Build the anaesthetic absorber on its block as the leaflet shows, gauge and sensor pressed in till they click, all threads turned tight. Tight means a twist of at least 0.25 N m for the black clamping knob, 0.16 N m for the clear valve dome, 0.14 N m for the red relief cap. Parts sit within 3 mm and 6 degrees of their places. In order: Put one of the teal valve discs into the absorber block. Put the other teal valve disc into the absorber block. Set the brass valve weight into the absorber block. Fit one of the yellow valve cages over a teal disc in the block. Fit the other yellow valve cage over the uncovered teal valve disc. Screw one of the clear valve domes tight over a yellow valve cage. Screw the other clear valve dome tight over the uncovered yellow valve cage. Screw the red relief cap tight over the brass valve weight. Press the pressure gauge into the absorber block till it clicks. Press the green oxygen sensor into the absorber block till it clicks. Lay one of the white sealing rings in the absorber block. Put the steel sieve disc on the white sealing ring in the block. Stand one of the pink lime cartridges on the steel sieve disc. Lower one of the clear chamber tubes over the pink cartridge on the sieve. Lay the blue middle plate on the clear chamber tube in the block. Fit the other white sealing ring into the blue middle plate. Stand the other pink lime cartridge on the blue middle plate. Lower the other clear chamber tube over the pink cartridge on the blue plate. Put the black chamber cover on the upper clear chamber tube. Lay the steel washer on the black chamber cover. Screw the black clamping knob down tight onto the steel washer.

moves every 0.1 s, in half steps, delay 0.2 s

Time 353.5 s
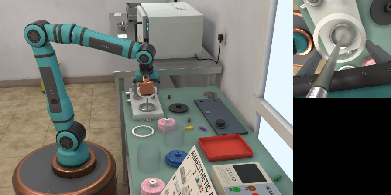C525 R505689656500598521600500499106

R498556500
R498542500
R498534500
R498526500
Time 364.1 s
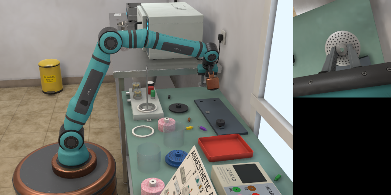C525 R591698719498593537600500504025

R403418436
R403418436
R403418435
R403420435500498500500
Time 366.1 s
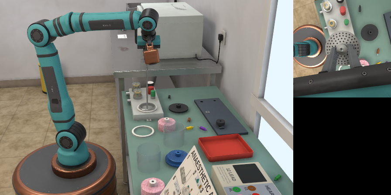C525 R507642663498592538600500507025

hold
hold
hold
hold
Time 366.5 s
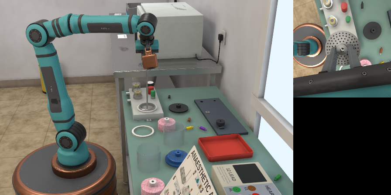C525 R505647661497593538600500507025

hold
R498496502
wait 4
R498502500
R498506500
R498508500
R498508500
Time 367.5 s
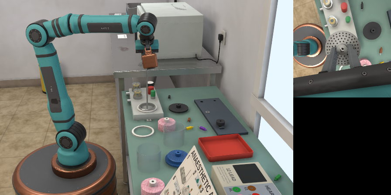C525 R505647661497593538600500507025

R498510500
R498510500
hold
hold
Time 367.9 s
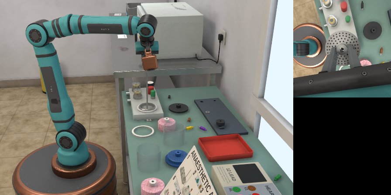C525 R505648661497593538600500507025

hold
R498520502
R498546502
R498578502
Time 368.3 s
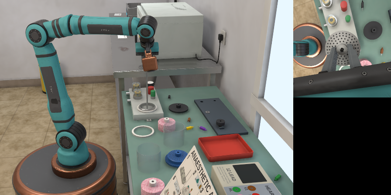C525 R505650661497593538600500507025

R498598500
R498610500
R498614500
R496614500
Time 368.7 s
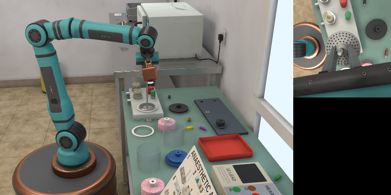C525 R505664662497592538600500507025

R496614500
R498610500
R498604500
R498588500
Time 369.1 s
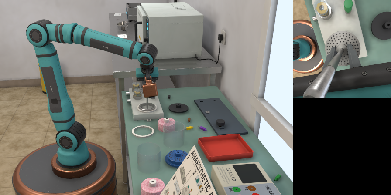C525 R505683662497592538600500507025

R498570500
R498550500
R498536500
R498520500
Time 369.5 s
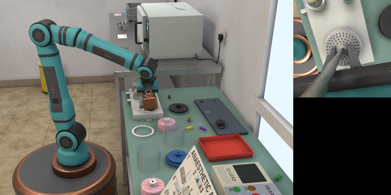C525 R505701662497593538600500507025

R498512500
hold
hold
hold
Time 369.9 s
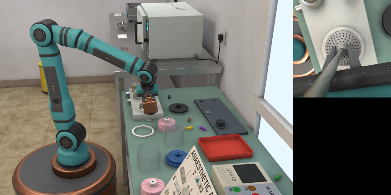C525 R505705662497593538600500507025

R498500500500498500513
hold
hold
hold
hold
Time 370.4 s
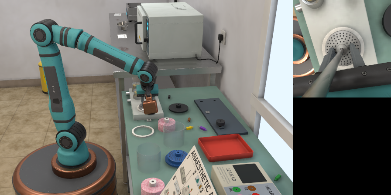C525 R505706662497593538600500508038

hold
R498490500
R498476500
R504460492
R510450478
R521444462
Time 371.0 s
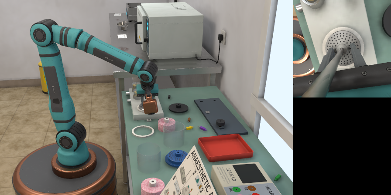C525 R505704661497593538600500508038

R529440446
R539436435
R543434423500498500500
R547444419498482500500
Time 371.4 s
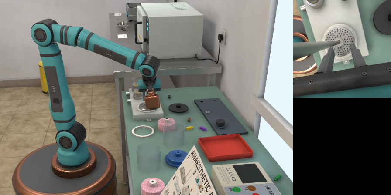C525 R508695656497593538600500508038

R550462415498458500500
R554484414500436500500
R555504414500424500500
R551520419500422500500
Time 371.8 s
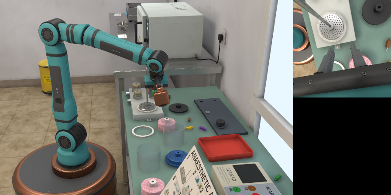C525 R517685642494593537598500518038

R546532432500426500500
R535544448500442500500
R522556467500460500500
R509558482500478500500
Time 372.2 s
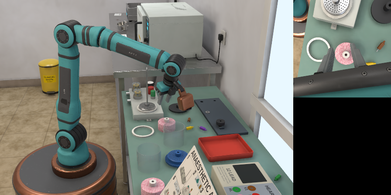C525 R526688627478593530580500560038

R503550494
R500534500
hold
R499504501499500499500
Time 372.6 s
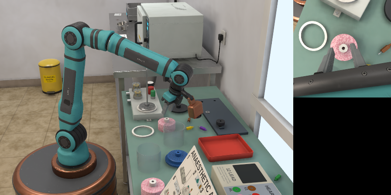C525 R529698622472592526567500574038

hold
hold
hold
R499518499
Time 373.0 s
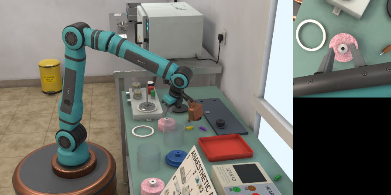C525 R530700622472593525567500574038

R499536499
R500546500
R500538500
R499524501
hold
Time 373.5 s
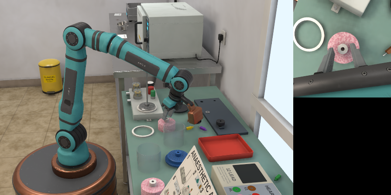C525 R530705622472593525567500574038

hold
hold
R499498501500500500483
hold
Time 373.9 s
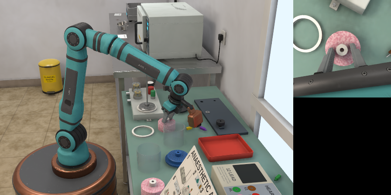C525 R530709622472593525567500574038

hold
hold
R499498501500500500495
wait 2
R499476501
R497452503
R494418509
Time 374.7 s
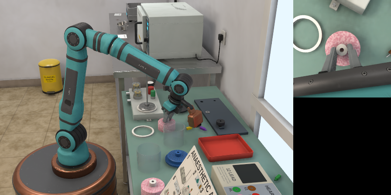C525 R530709622472593525567500574025

R492394517500502500500
R489378528500506500500
R485374536500510500500
R483374541500514500500
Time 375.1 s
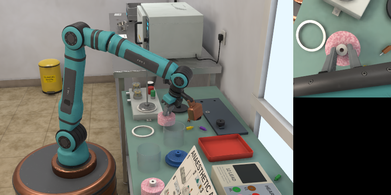C525 R529700623472593525567500574025

R481374545500516500500
R479376545500516500500
R477376546502516501500
R479378549502518501500
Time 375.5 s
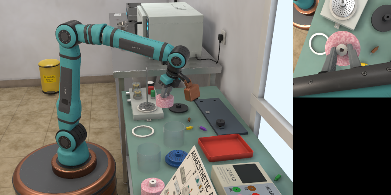C525 R527675630475593527573500569025

R478378549502518501500
R476380554500516500500
R471384558500516500500
R458394566500516500500
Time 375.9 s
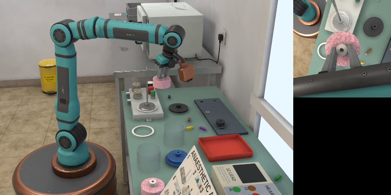C525 R523654638477593530580500560025

R445408572502516501500
R436432574502512501500
R433460571502508501500
R442496558
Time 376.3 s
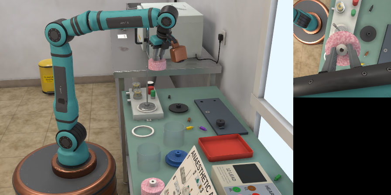C525 R517635649480593531585500552025

R456522541
R473536523
R486534511
R494522504
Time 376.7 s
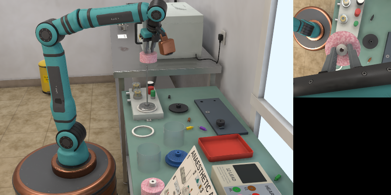C525 R506632660481593533587500549025

hold
hold
hold
hold
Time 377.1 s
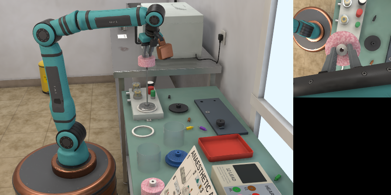C525 R505637661481593533587500549025

R498502499
R498506499
R498508499
R497508501
R497510501
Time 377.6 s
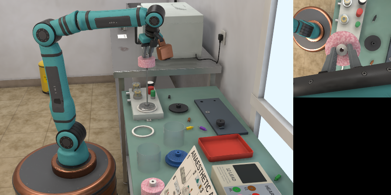C525 R505638661481593533587500549025

R497510501
hold
hold
hold
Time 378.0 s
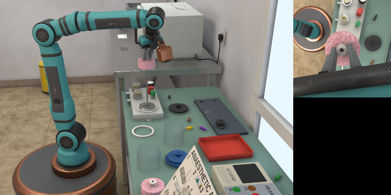C525 R505641661481593533587500549025

R498518499
R498542499
R497572501
R497590501
R497600501
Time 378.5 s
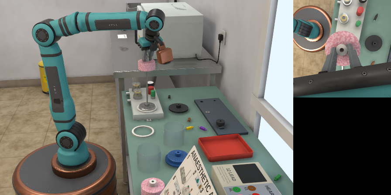C525 R505644661481593533587500549025

R498604499
R498606499
R498606499
R498602499
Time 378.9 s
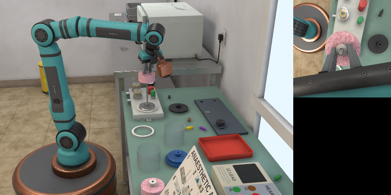C525 R505659662481592533587500549025

R498594499
R498580499
R497564501
R497546501
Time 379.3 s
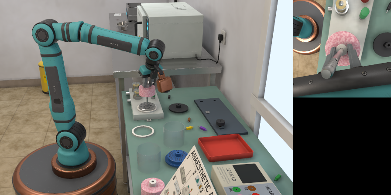C525 R505680661481592533587500549025

R497532501
R500520500
R500510500
R500504500
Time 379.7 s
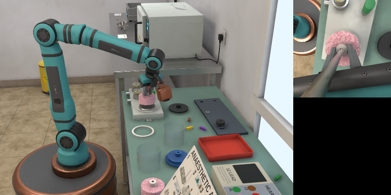C525 R505691661481593533587500549025

hold
hold
hold
R497500501498500499540
R497500501498500499540
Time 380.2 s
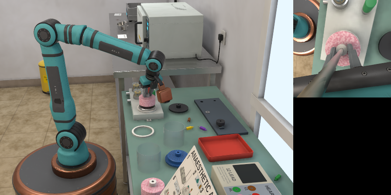C525 R505692661481593533587500549025

R497500501498500499540
R498498499501500498540
R498496499501500498540
R498496499500500500522
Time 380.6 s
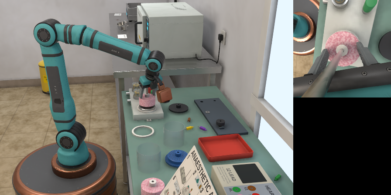C525 R505692662481593532587500549067

R497498501
hold
hold
hold
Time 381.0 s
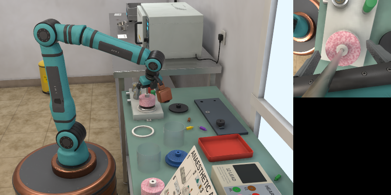C525 R505692661482593532587500549110

R500494500
R500480500
R501464498
R511452492
R525444481
R544440468
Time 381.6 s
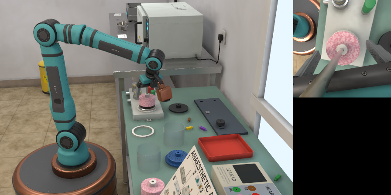C525 R505690661481593532587500549110

R559436457
R569434445
R573438431
R565456412
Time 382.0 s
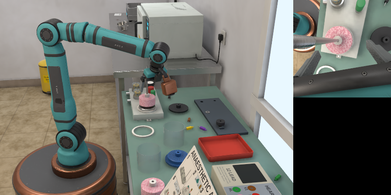C525 R512680656482593532587500549110

R554478393500502500500
R542498378
R535510372500504500500
R531518371
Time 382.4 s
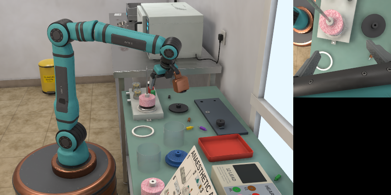C525 R524671642482593533587500549110

R527524371
R526528371500502500500
R525532373
R522538378498502499500
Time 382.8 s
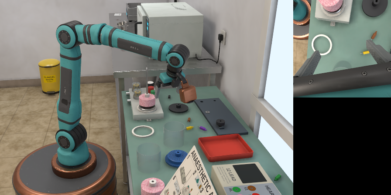C525 R530674619482593533588500547110

R521542389498502499500
R517552413
R511560441
R505556469
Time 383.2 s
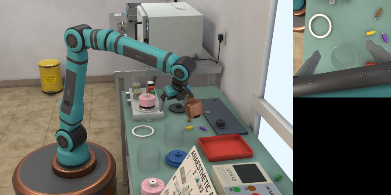C525 R535681597483593534589500546110

R501544487
R499524497
hold
hold
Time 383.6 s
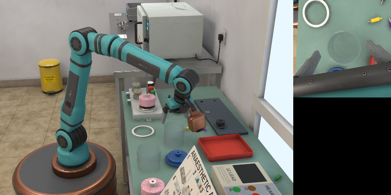C525 R537691589483593534589500546110

hold
hold
hold
R498498504
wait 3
R499514502
R499530502
